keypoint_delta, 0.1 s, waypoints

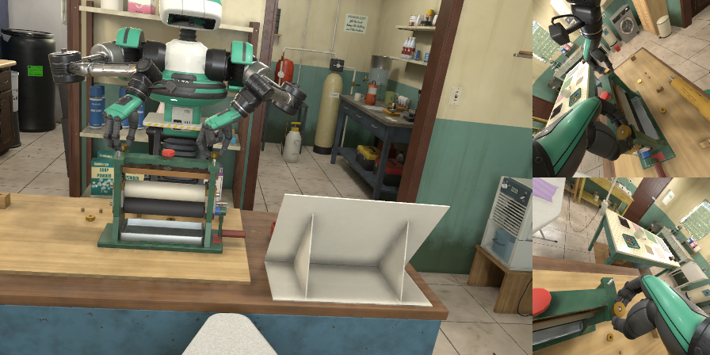R -353 351 1212, 0 100 -1, -52 -1 -85, 21, tips 13 28 124, 24 64 125, 6 64 125, -10 41 57, -22 41 52. L -105 350 1241, 0 100 0, 98 0 19, 21, tips 18 -28 124, 24 -64 125, 7 -64 125, -10 -41 57, -22 -41 52. Base. Camera 630, 4 31 95, 99 -12 0

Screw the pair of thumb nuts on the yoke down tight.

R503499499487500509506500491t501498500i500503500m500503500r500500501l501500500 L500500498500500513499500487t498502500i500497500m500497500r500500500l501500500 B500500500
